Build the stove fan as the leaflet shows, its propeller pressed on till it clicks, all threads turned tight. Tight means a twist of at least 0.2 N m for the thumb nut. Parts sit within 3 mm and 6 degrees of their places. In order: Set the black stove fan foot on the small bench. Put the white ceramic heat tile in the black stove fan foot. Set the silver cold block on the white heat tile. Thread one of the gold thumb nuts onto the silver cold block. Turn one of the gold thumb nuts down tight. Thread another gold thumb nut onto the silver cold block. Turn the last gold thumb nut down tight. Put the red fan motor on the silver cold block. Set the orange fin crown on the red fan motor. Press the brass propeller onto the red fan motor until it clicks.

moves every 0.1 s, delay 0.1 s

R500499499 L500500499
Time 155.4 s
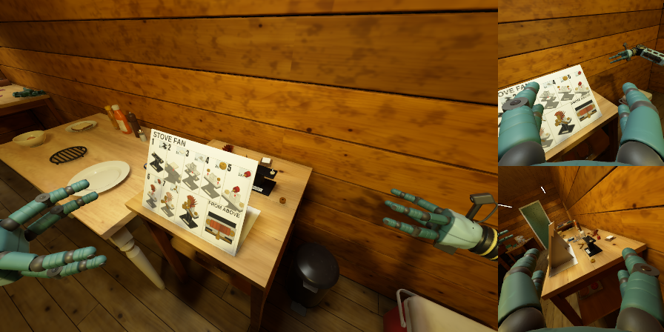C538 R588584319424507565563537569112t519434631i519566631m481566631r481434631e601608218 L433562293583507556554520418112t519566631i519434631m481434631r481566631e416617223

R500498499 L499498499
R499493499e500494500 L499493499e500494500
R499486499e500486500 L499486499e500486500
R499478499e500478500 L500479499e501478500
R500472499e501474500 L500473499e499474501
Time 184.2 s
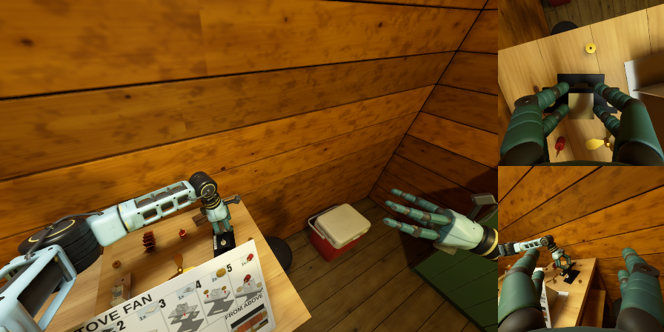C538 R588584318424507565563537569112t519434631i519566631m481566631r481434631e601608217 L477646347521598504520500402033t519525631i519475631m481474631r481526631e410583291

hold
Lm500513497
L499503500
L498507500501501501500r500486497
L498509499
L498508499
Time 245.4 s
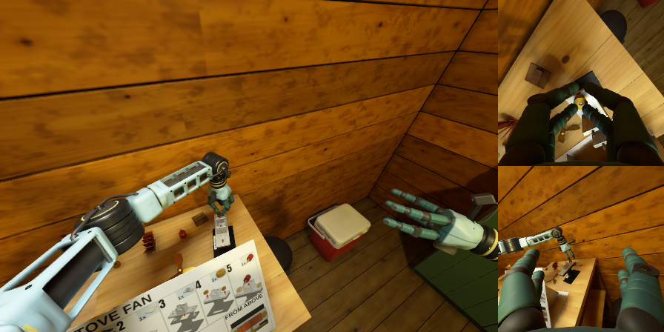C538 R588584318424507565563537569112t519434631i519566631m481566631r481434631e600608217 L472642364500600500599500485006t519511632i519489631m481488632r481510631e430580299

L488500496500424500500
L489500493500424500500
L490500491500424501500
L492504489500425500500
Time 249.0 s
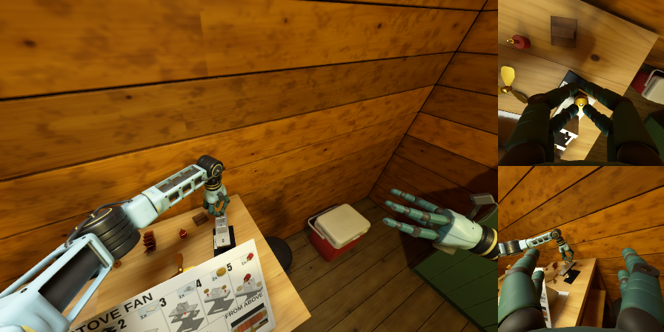C538 R588584319424507565563537569112t519434631i519566631m481566631r481434631e600608218 L469644364500600500585500553006t519511632i519489631m481489630r481510630e429581300

L510505502501577500500
L510505499501577500500
L510505496501577500500r500503502
L509504494501577499500m500497502
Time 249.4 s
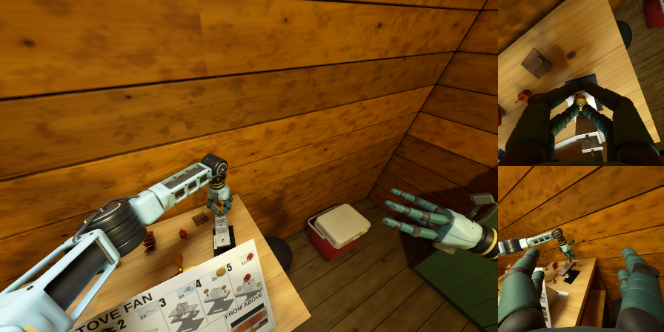C538 R588584319424507565563537569112t519434631i519566631m481566631r481434631e601608218 L473644364500600500591500459006t519511632i519489631m481491630r481509630e432579301

L507503493500573499500
L504502494500553499500r500504502
L501503496500530500500m500496502r500505502
Lm500495502
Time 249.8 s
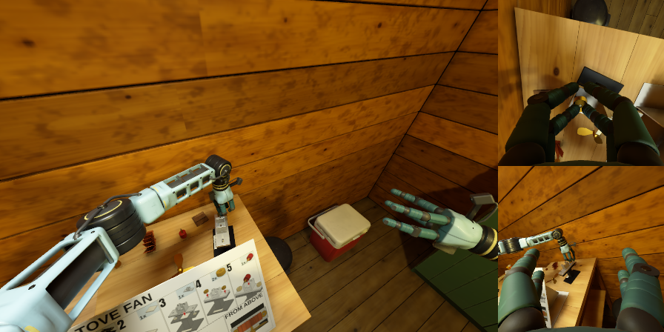C538 R588584319424507565563537569112t519434631i519566631m481566631r481434631e600608217 L475644362500600500550500413006t519511632i519489631m481491630r481509631e431578301

Lr500505502
hold
Lm500494502r500505502
L497501501500489499500
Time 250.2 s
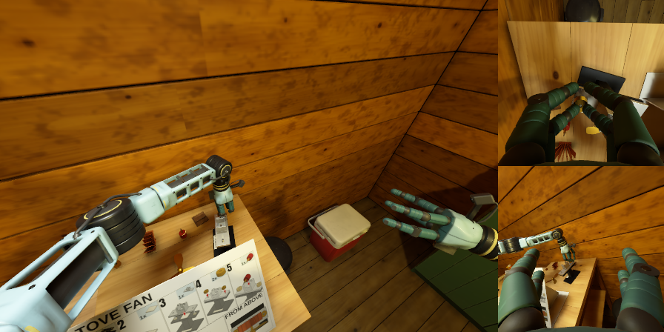C538 R588584319424507565563537569112t519434631i519566631m481566631r481434631e600608217 L475644362500600500545500411006t519511632i519489631m481491631r481510631e431578301

L495496503500469499500r500506502
L493495505501450499500m500493502
L492495506501440500500m500495502r500504501
L491496504501436500500m500501500r500498500
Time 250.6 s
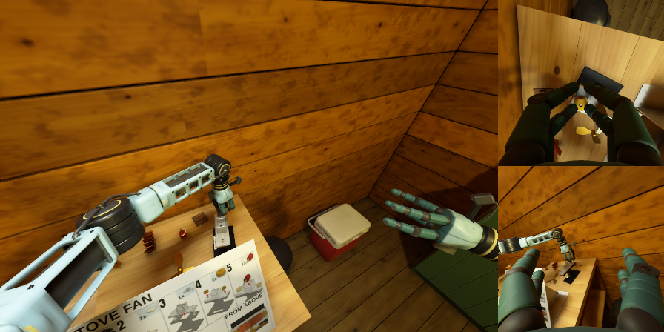C538 R588584318424507565563537569112t519434631i519566631m481566631r481434631e601608217 L474643363501600500580500439006t519511632i519489631m481485632r481515632e430578300

L490498502500435500500m500504499r500497499e500506497
L489499500500435500500
L488500498500435500500r500498499
L488500497500435500500
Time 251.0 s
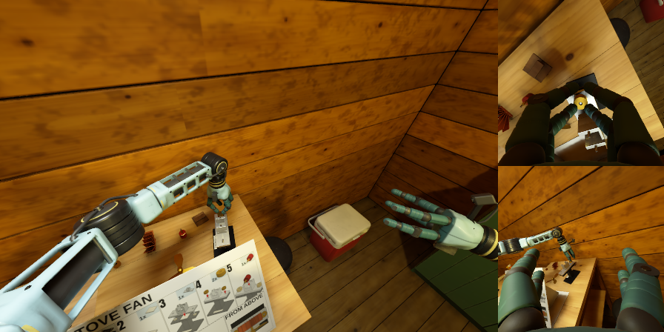C538 R588584318424507565563537569112t519434631i519566631m481566631r481434631e600608217 L471642364500600500600500501006t519511632i519489631m481488632r481512632e429580299

L489500495500435500500
L492499495500446500500
L495499496500466500500
hold
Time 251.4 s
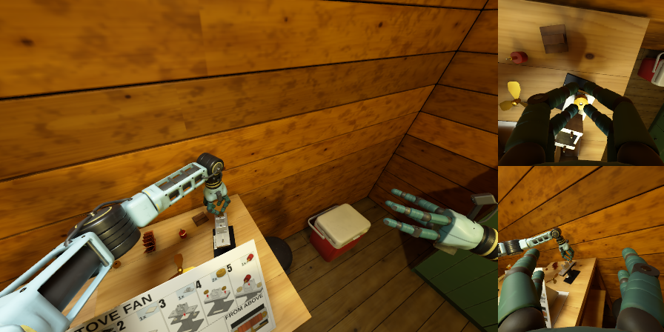C538 R588584318424507565563537569112t519434631i519566631m481566631r481434631e601608217 L468642363500600501577500564006t519511632i519489631m481489632r481512631e427582298

hold
hold
hold
L499502499500501500500
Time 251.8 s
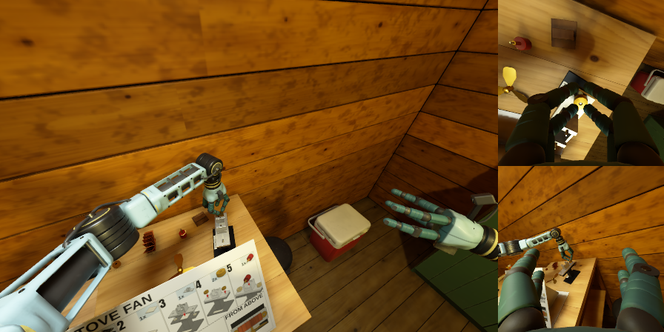C538 R588584318424507565563537569112t519434631i519566631m481566631r481434631e600608217 L468642363500600500571500570006t519511632i519489631m481489632r481512631e427582298

L499505499500502500500
L499508499
L499508499
L500508499
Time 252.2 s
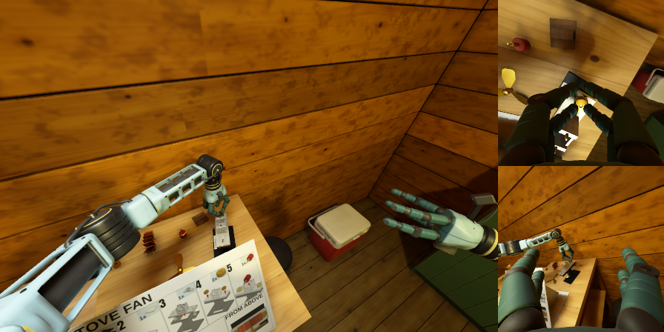C538 R588584318424507565563537569112t519434631i519566631m481566631r481434631e600608217 L468644363500600500573500569006t519511632i519489631m481489631r481512631e427582298

L500510499500502500500
L501511500500511500500r500499500
L502512501500523500500
L505512502501535501500
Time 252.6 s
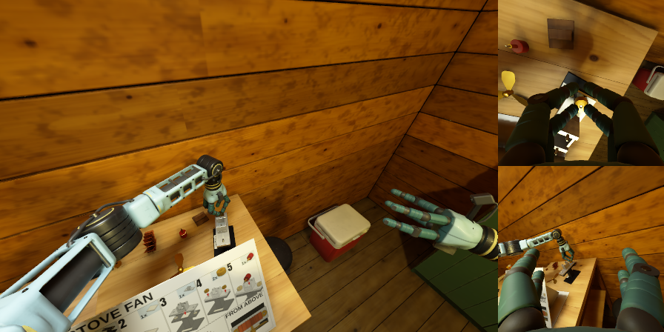C538 R588584319424507565563537569112t519434631i519566631m481566631r481434631e601608218 L468645365501600500579499561006t519511632i519489631m481489631r481512631e429582300

L506512502501544501500
L507512501501547501500r500499501
L506512501501546500500m500501501r500499501
L505512500501537500500r500499501
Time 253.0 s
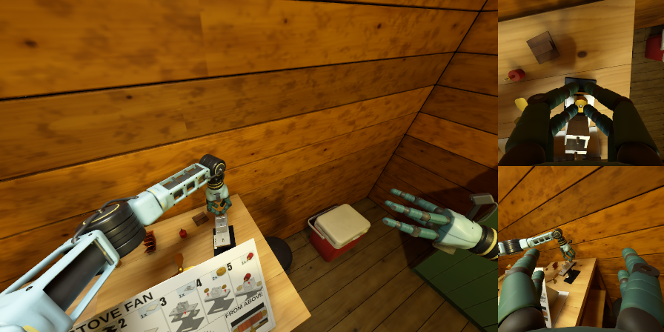C538 R588584319424507565563537569112t519434631i519566631m481566631r481434631e600608218 L470645366500600500599500516006t519511632i519489631m481488630r481511630e431580301

L503512500501527500500
L501512500501515500500
hold
L499512500501503500500m500502502
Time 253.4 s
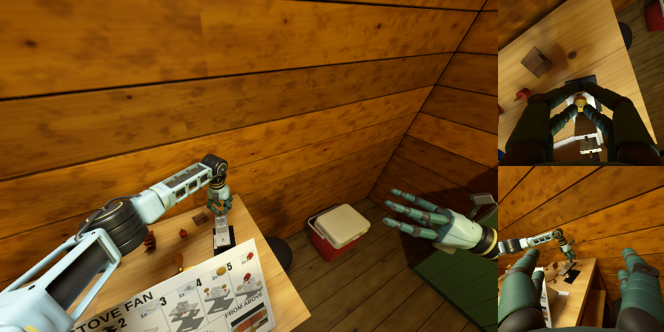C538 R588584319424507565563536569112t519434631i519566631m481566631r481434631e600608219 L471645366500600500600500493006t519511632i519489631m481488630r481511630e432580302

Lm500503502
Lr500500502
hold
L499512500501500500500r500499501
L498511499501498500500
L498509499501497499500
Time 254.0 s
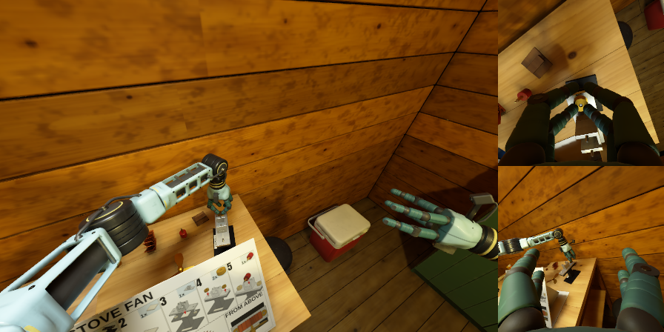C538 R588584319424507565563537569112t519434631i519566631m481566631r481434631e600608218 L471644366500600500600500493006t519511632i519489631m481489632r481511631e432579302

L498506499501498499500
L498503499
L499500499m500502500
L500497499
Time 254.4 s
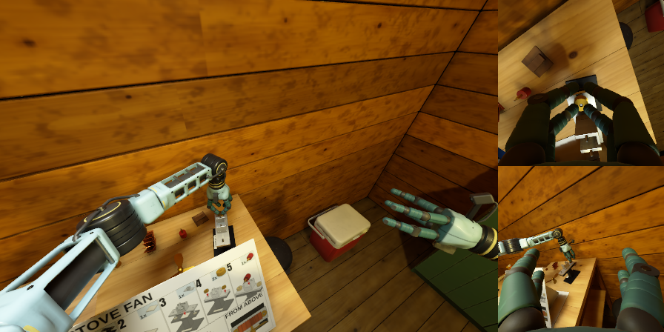C538 R588584319424507565563537569112t519434631i519566631m481566631r481434631e601608218 L471644365500600500600500495006t519511632i519489631m481489632r481512632e431579300

L500495500
L499494500501493500500r500498499
L496494500501481500500m500502499
L494497498500470500500m500500499r500500499
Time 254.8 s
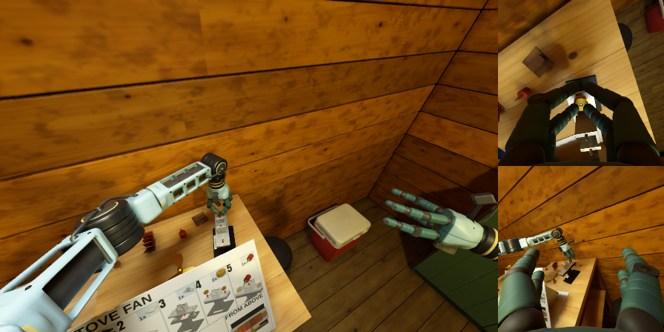C538 R588584318424507565563537569112t519434631i519566631m481566631r481434631e601608217 L471642364500600500600500502006t519511632i519489631m481490632r481510632e430579300

L493499497500464500500m500499500
L494500497500468500500m500498500e499506497
L496500498500480500500
hold
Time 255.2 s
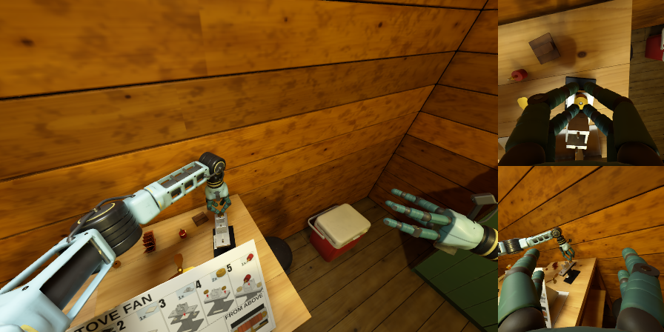C538 R588584318424507565563537569112t519434631i519566631m481566631r481434631e601608217 L469642364500600501594500535006t519511632i519489631m481490632r481511631e429581299

hold
hold
L499502499
L499505499
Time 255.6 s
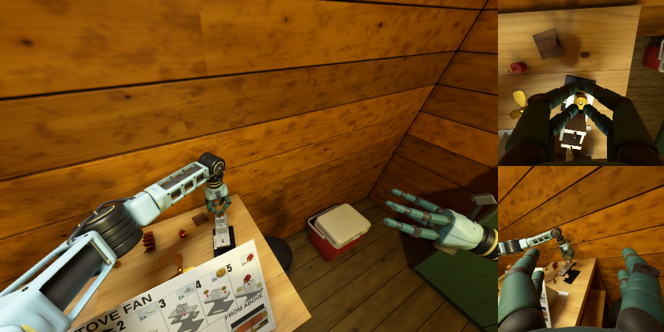C538 R588584318424507565563537569112t519434631i519566631m481566631r481434631e600608217 L469643364500600500592500539006t519511632i519489631m481489632r481511631e429581299

L499507499
L499508499
L499509499
L499512499
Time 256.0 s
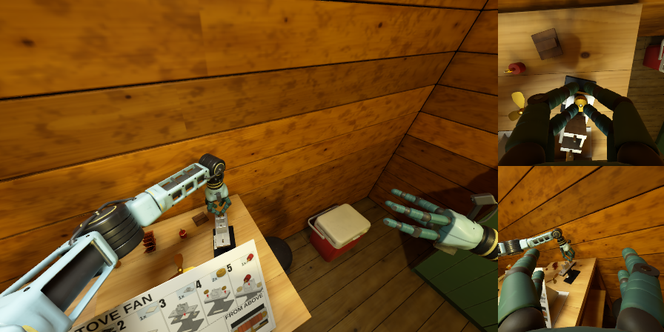C538 R588584318424507565563537569112t519434631i519566631m481566631r481434631e600608217 L469644365500600500592500539006t519511632i519489631m481489631r481511631e430581299

L499513499500501500500
L500514499500505500500
L501514500500515500500
L503514500501525500500
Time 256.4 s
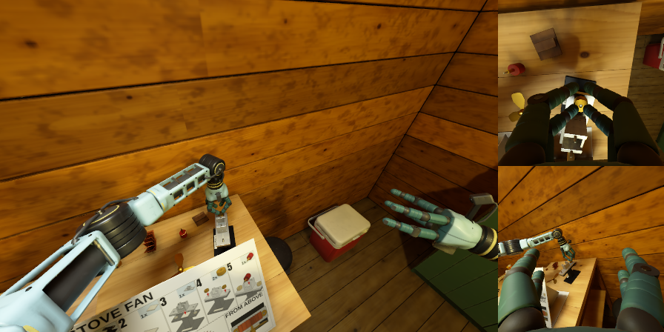C538 R588584319424507565563537569112t519434631i519566631m481566631r481434631e600608218 L470644366501600500594500534006t519511632i519489631m481489630r481511630e431581301

L504514500501532500500
L504514501501532500500r500501502
L503513501501526500500
L502513501501518500500m500499503r500503503
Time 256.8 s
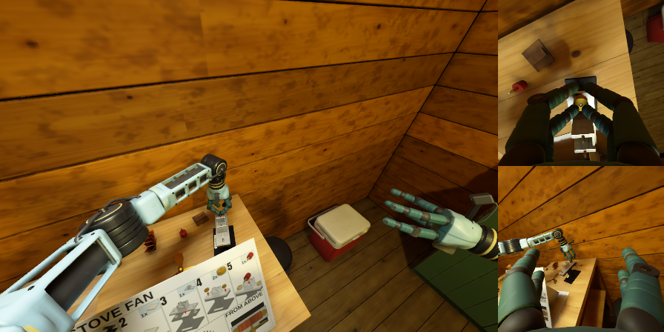C538 R588584319424507565563536569112t519434631i519566631m481566631r481434631e600608219 L471645366500600500600500498006t519511632i519489631m481490629r481508629e432580302

L500513501501510500500m500498503r500504503
hold
Lr500506504
Lm500497504
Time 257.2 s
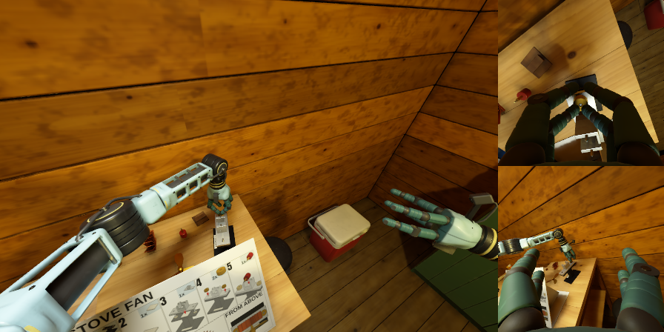C538 R588584319424507565563536569112t519434631i519566631m481566631r481434631e600608219 L471644366500600499600500492006t519511632i519489631m481491630r481508630e432580302

Lm500496504r500507504
L499514501
L499514501501500500500m500495503r500508503
L499513499501498500500m500494503
L498510499501497500500r500508503
L498507499m500493504r500509504
L499503499
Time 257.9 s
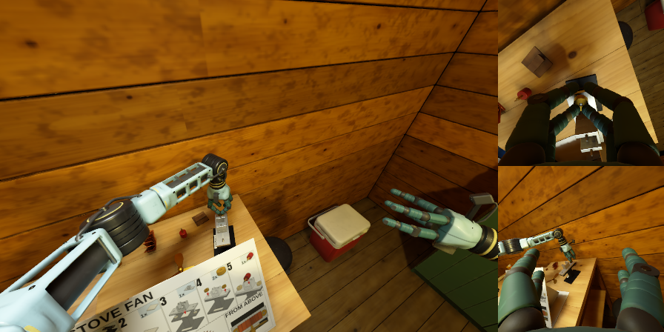C538 R588584319424507565563537569112t519434631i519566631m481566631r481434631e600608218 L471644365500600499600500494006t519511632i519489631m481491631r481509631e432580301

L499500499m500492504r500510504
L499497499m500491503r500510503
L499495500
L498495501r500501500
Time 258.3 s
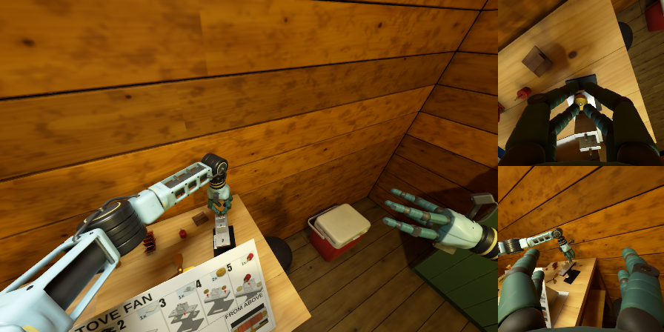C538 R588584319424507565563537569112t519434631i519566631m481566631r481434631e600608217 L471643364500600500600500495006t519511632i519489631m481488633r481516634e430580300

Lm500499499r500495498
Lm500504498
Lr500495498
Lm500504498
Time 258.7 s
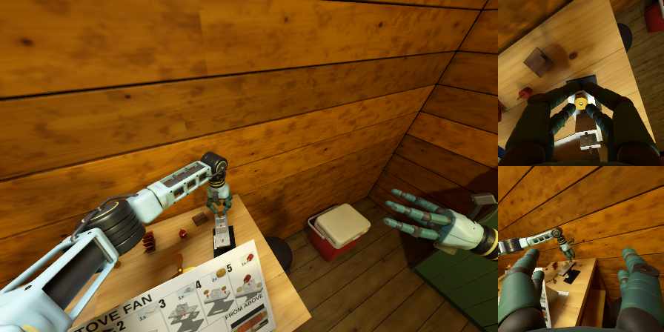C538 R588584318424507565563537569112t519434631i519566631m481566631r481434631e601608217 L471642365500600500600500495006t519511632i519489631m481486633r481513632e430579300

hold
L499499499t500505499i500495500m500496499r500504499
L499495499t500515500i500485500m500485500r500515500
L499491498m500486500r500514500
L499487498
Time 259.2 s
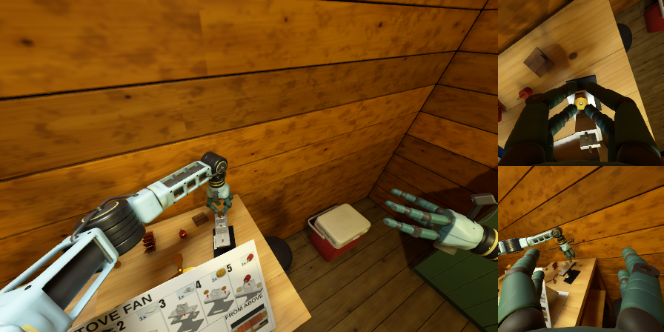C538 R588584318424507565563537569112t519434631i519566631m481566631r481434631e600608217 L471642365500600500600500495022t519520631i519482631m481481631r481519631e430579300

L498483498501498500500
L490476496504490500500
L479470493507480500500
L463470487509472500500
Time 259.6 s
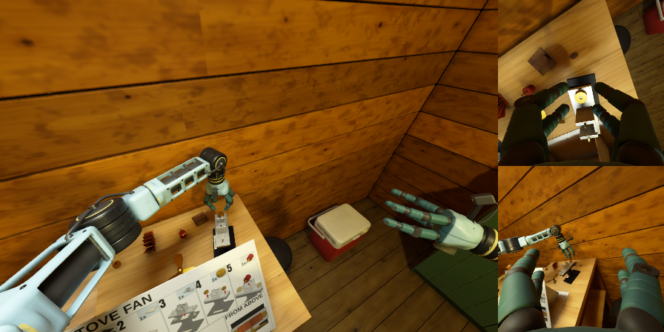C538 R588584318424507565563537569112t519434631i519566631m481566631r481434631e600608217 L470635364500600503600500500035t519526632i519475631m481474631r481526631e424577299

L447476482510468501500
L436487476510467503500
L430495473510468504500
L429503471509469505500e448502461
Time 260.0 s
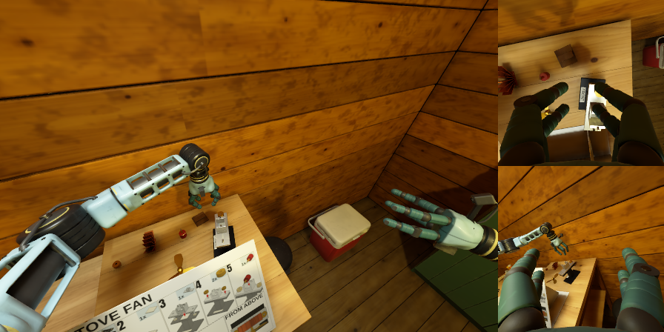C538 R588584318424507565563537569112t519434631i519566631m481566631r481434631e601608217 L453628359495599514594500535036t519526632i519474631m481474631r481526631e405577290

L428508469508470505500
L429514468507471506500
L429518467507471507500
L431521466506472508500
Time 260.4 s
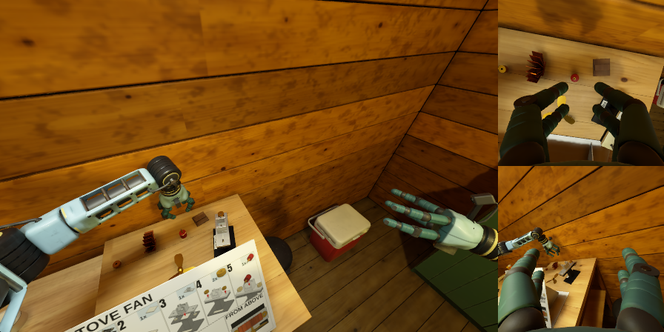C538 R588584318424507565563537569112t519434631i519566631m481566631r481434631e601608217 L427632348482596521573499568036t519526632i519474631m481474631r481526631e389576276

L433524465505472508500
L434527465505473508500
L436530465504473508500
L438533466504473509500
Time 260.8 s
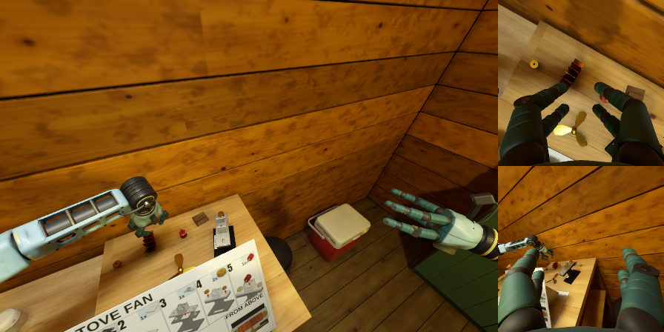C538 R588584318424507565563537569112t519434631i519566631m481566631r481434631e601608217 L404640337467593519548499588036t519526632i519474631m481474631r481526631e381573264

L440535466503473509500
L444538468502472510500
L450540472502473509500
L462537478501476509500
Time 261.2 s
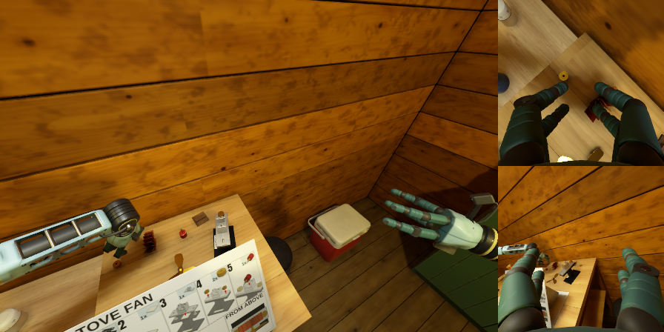C538 R588584319424507565563537569112t519434631i519566631m481566631r481434631e601608217 L387651328455589510522500598036t519526632i519474631m481474631r481526631e379573259

L474532486501480507500
L486520492500487505500
hold
hold
